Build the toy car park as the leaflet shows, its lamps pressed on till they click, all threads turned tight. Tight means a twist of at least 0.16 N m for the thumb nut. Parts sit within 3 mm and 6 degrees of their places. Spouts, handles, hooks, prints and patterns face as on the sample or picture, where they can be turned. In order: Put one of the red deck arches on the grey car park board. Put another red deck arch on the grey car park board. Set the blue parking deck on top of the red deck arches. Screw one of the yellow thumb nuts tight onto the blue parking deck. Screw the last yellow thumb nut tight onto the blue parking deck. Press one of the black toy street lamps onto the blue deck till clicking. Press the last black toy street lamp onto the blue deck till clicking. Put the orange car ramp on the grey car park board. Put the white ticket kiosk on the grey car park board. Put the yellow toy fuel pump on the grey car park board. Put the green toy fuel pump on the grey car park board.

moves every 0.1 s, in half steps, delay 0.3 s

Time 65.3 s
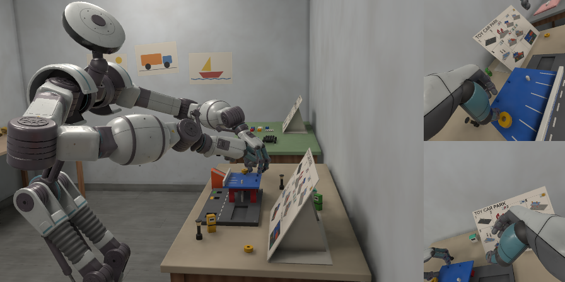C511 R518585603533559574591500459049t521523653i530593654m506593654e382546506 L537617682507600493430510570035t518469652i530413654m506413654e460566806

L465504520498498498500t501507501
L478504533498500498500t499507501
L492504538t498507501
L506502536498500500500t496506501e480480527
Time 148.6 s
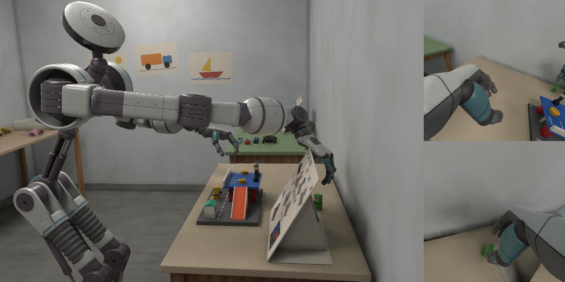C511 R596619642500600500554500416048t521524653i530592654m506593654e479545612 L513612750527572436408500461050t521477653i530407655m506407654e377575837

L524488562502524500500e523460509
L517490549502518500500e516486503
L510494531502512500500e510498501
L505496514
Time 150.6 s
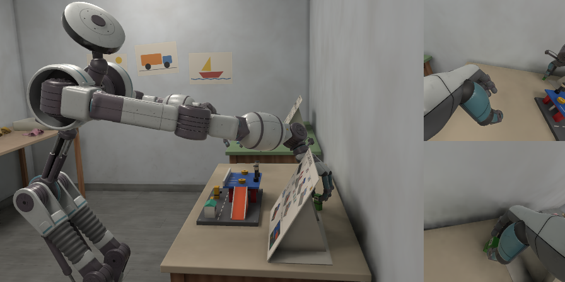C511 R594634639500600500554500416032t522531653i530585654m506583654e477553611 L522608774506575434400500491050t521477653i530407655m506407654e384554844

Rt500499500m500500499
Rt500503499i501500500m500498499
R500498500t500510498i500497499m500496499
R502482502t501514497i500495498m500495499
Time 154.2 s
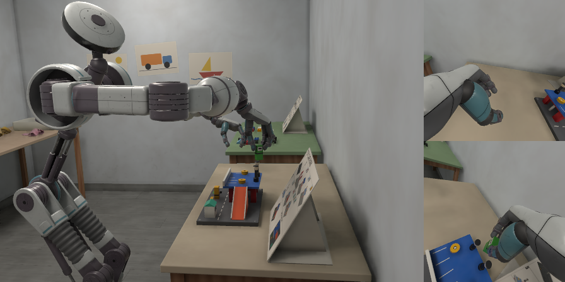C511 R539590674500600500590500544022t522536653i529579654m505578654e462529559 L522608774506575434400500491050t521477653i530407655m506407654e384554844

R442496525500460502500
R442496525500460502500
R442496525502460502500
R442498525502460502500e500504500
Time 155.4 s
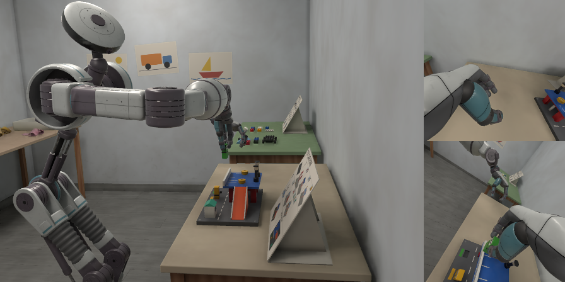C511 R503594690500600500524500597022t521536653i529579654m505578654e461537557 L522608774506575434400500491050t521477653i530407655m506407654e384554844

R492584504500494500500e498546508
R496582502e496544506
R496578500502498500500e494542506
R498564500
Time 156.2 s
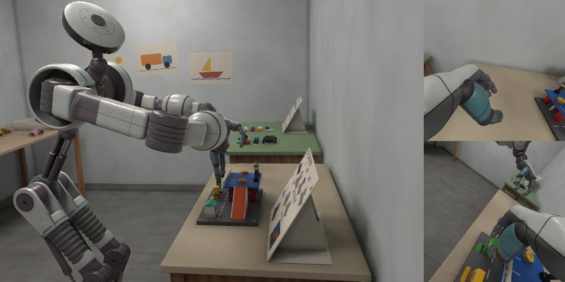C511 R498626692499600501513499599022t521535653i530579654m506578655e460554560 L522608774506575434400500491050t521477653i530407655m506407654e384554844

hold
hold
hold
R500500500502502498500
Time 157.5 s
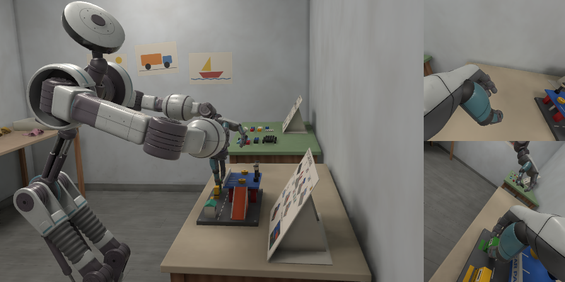C511 R498631692501600502515498599022t521536653i530579654m506578655e459556559 L522608774506575434400500491050t521477653i530407655m506407654e384554844

hold
Rt501511498i499495499m500495498
Rt500504499i500498499m501498499
Rt499500500i501500500m500501500
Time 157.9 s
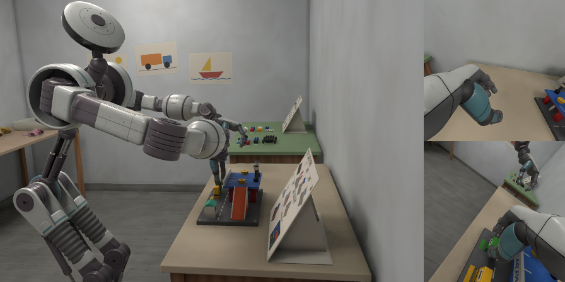C511 R498632692501600502515498599022t522536653i530579654m505578654e458557560 L522608774506575434400500491050t521477653i530407655m506407654e384554844

R500500500t499499500i500501500
Ri500501500m500501500
Rt500499500m500501500
Rt500497500i500503500m500503500
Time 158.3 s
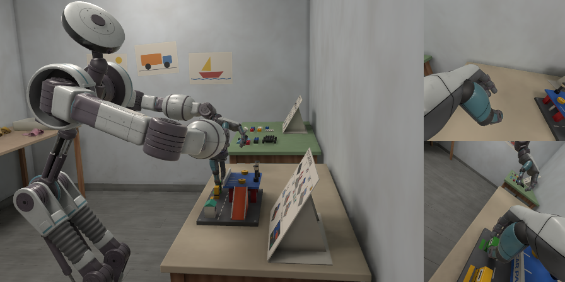C511 R498632692501600502515498599024t521535653i531580654m506579655e458557560 L522608774506575434400500491050t521477653i530407655m506407654e384554844

R500498500t500493500i500508500m500509500
R500496500t500491500i500510500m500511500
R500484500t500492500i500509500m500510500
R498468500t500501500i500499500m501500500
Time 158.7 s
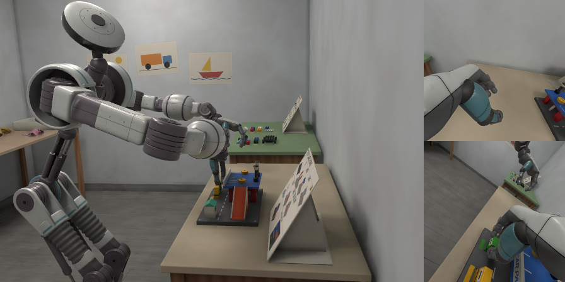C511 R498632692501600502515498599029t521532653i530582654m505581655e458557560 L522608774506575434400500491050t521477653i530407655m506407654e384554844

R492446500t501500500i499500500m501500500e504466492
R484432501t500497500i500503500m500503500e505456490
R470420504t500492500i500508500m500508500e505452490
R457418508t500492500i500508500m500508500
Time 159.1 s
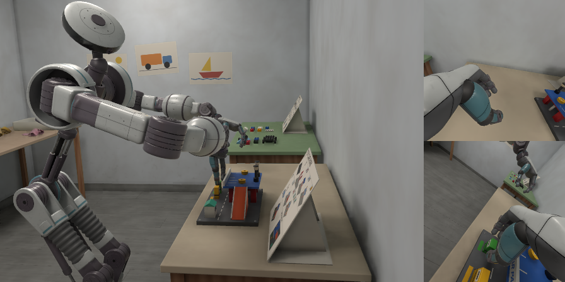C511 R497628692501600502515498599043t521526653i530590654m506590655e458556559 L522608774506575434400500491050t521477653i530407655m506407654e384554844

R447420509
R449426509i500502500
R460444506
R472464504e502472498
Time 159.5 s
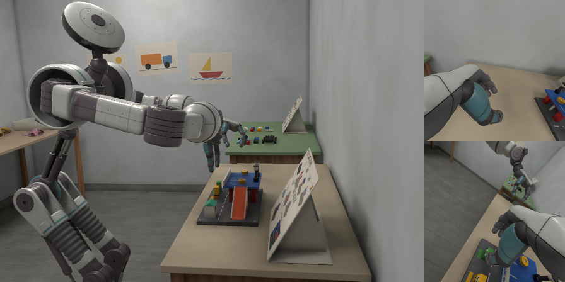C511 R491612692501600502515498599058t521519653i530597654m506597655e459547557 L522608774506575434400500491050t521477653i530407655m506407654e384554844

R486484503e502484498
R496494502
hold
hold
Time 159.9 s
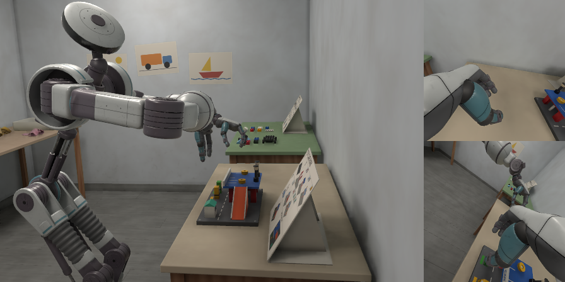C511 R483601693501600502515498599060t521518653i530598654m506599655e459540555 L522608774506575434400500491050t521477653i530407655m506407654e384554844

hold
hold
R500500500
hold
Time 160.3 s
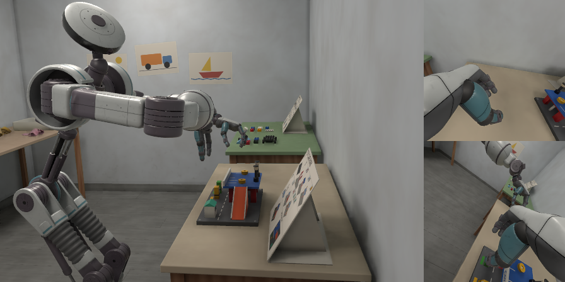C511 R483601693501600502515498599060t521518653i530598654m506599655e459540555 L522608774506575434400500491050t521477653i530407655m506407654e384554844

hold
hold
hold
hold
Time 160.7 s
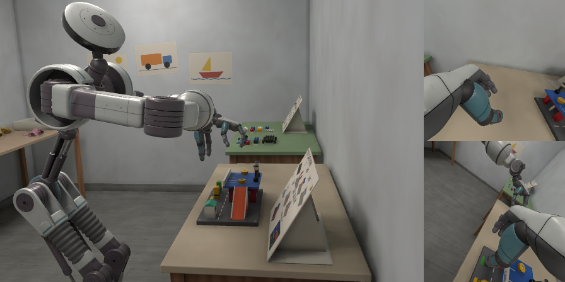C511 R483601694501600502515498599060t521518653i530598654m506599655e459540555 L522608774506575434400500491050t521477653i530407655m506407654e384554844

hold
hold
hold
hold
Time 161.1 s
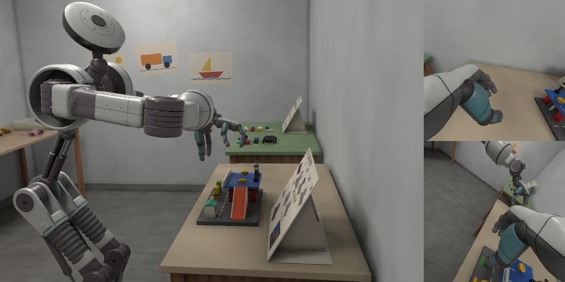C511 R483601693501600502515498599060t521518653i530598654m506599655e459540555 L522608774506575434400500491050t521477653i530407655m506407654e384554844

done
